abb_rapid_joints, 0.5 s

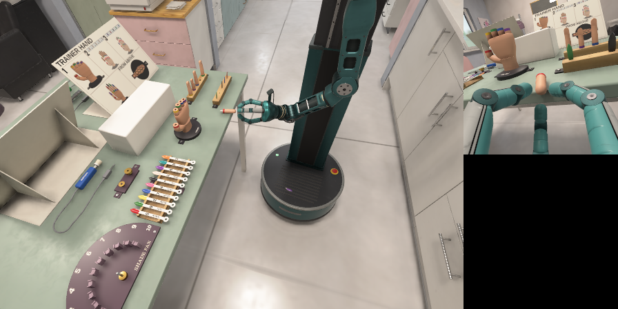R joints 85 -16 66 140 -82 -20, 217 -316 871, 35 -93 6, -65 -29 -71, 27, tips 0 -22 152, 19 11 153, -19 11 152. Torso joints 705. Base. Camera 922 9 1556, -54 -30 -79, -41 91 -7
MoveAbsJ [85.0,-15.6,66.0,140.0,-82.1,-19.7], vmax, fine, tool0;
g_MoveTo 27.4;
Set_thumb [0.0,-22.1,152.4];
Set_index [18.8,10.8,152.6];
Set_middle [-19.2,11.1,152.5];
Set_torso [705.4];
Set_base [0.0,0.0,0.0];

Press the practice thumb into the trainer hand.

MoveAbsJ [82.2,-11.9,62.9,142.0,-80.3,-21.0], vmax, fine, tool0;
g_MoveTo 27.7;
Set_thumb [0.0,-22.8,153.0];
Set_index [19.0,11.0,152.7];
Set_middle [-19.4,11.6,153.0];
